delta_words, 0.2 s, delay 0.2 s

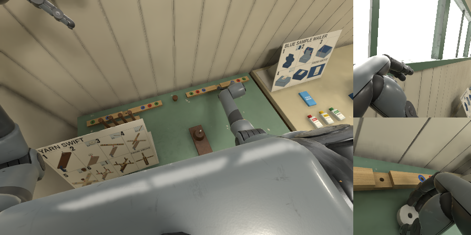R 347 774 552, 1 100 6, 44 -6 89, 32, tips 16 22 123, 26 70 125, 6 70 124, -14 66 121. L -224 154 366, 81 57 14, -14 43 -89, 96, tips 17 13 122, 29 -106 123, 6 -107 125, -18 -107 121. Base. Head -14 64. Camera 791, 0 90 44, 100 0 0

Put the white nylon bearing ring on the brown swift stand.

R up 4 near 1 tipaway 0 close 16t503527491i499481494m500489497r500497500 L right 1 away 1 B500500500
